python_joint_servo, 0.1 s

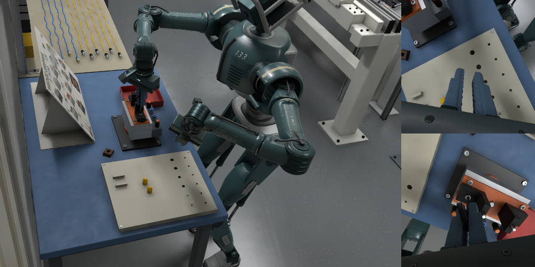R joints 94 12 -84 87 -86 97 -143, 450 12 170, 0 0 -100, 62 -78 0, 5. L joints 95 75 -91 122 113 -72 -86, 369 220 156, 0 -48 -88, -77 57 -31, 14. Torso joints 412. Base. Camera 821 1250 1155, -34 -68 -65, -93 34 13
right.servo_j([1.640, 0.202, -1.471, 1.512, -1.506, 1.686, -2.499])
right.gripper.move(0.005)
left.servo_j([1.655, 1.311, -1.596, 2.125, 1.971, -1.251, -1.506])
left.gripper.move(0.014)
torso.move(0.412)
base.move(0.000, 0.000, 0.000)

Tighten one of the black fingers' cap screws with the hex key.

right.servo_j([1.647, 0.205, -1.495, 1.511, -1.497, 1.664, -2.295])
right.gripper.move(0.000)
left.servo_j([1.655, 1.310, -1.596, 2.122, 1.973, -1.252, -1.507])
